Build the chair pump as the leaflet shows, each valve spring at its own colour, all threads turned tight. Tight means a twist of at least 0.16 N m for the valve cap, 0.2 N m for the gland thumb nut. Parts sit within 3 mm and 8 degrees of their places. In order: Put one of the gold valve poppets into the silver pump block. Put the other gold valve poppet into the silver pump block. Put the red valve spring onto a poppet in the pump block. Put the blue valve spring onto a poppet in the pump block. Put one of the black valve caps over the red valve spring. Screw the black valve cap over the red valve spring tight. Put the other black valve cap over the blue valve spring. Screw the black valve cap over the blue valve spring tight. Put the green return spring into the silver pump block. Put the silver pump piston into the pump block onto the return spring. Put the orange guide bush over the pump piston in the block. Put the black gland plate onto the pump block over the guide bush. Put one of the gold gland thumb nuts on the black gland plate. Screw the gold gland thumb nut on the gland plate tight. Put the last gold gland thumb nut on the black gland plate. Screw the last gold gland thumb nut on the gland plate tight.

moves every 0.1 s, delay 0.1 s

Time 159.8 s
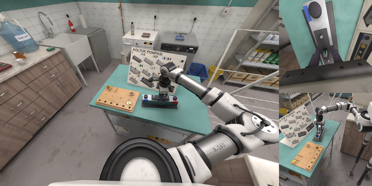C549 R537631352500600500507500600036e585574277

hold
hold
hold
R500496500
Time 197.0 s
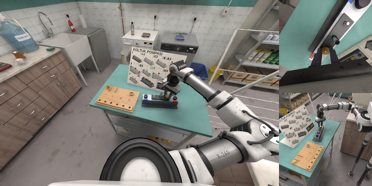C549 R548628351500600500431500572024e587576271

R500500500500523500500
R500500500500544500500
R500500500500556500500
R500500500500559500500
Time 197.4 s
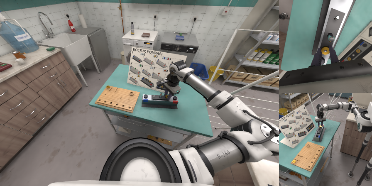C549 R548628351500600500464500593024e587575271

R500500500500559500500
R500500500500559500500
R500500500499559500500
R500500500499559500500
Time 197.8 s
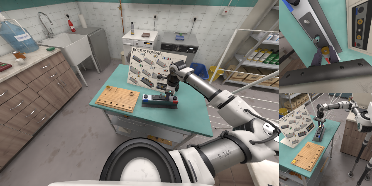C549 R548628351500600500545500590024e587573271

R500500500499559500500e500497500
R500500500500559500500
R500500500499559500500
R500500500499559500500
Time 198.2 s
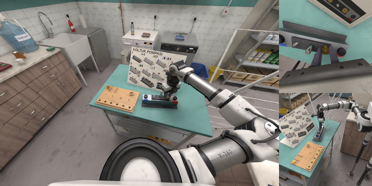C549 R548628351500600500596500528024e587571271

R500500500500559500500
R500500500500559500500e500496499
R500500500500559500500
R500500500500558500500
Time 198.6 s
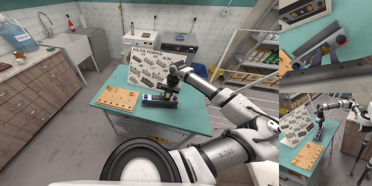C549 R548628351500600500586500448024e587569271

R500500500500552500500
R500500500500545500500
R500499500500542500500
R500499500500539500500
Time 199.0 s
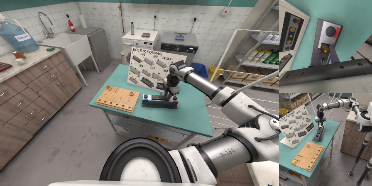C549 R548628351500600500534500406026e587567271

R500500500500526500500e500500500
hold
hold
hold
